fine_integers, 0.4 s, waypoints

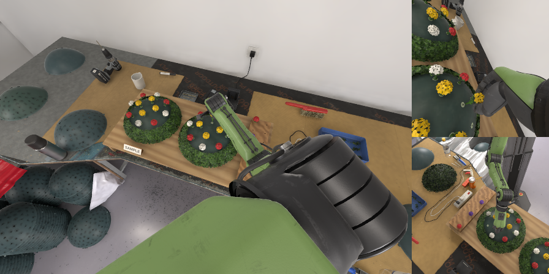R 531 -355 257, -8 -20 -98, 96 -27 -2, 23, tips 15 28 124, 24 65 126, 6 67 126, -10 40 64. Head -33 60. Camera 107 -36 939, 42 -27 -87, -54 -84 0
53062,-35506,25729,24022,18205,-2842,2336,1535,2766,12433,2364,6535,12565,642,6669,12560,-1006,4031,6415,-5743,10464

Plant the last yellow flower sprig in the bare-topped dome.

53052,-35371,25371,24084,18216,-2757,1998,1563,3003,12383,2351,6429,12544,640,6553,12528,-1007,4032,6456,-5719,10471
